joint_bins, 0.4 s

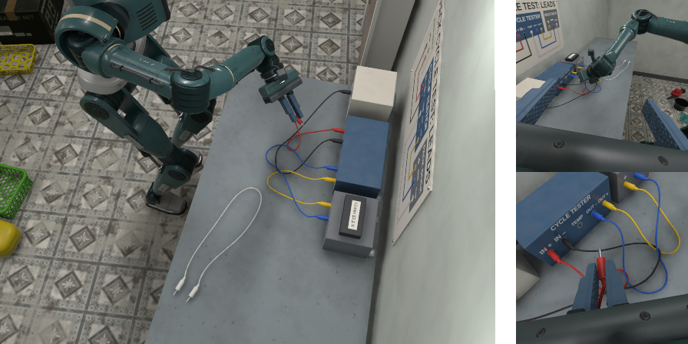R joints 97 21 -114 96 -131 90 120, 570 -163 940, 60 -47 -65, -61 -79 1, 11. L joints 28 39 20 122 -66 89 -34, 372 218 1183, 26 -94 -22, -96 -22 -20, 110. Torso joints 385. Base. Camera 659 -950 2043, -12 47 -88, 97 23 -1

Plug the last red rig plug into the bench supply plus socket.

120 110 120 118 99 71 95 0 128 128 128 128 128 128 128 255 128 128 128 128
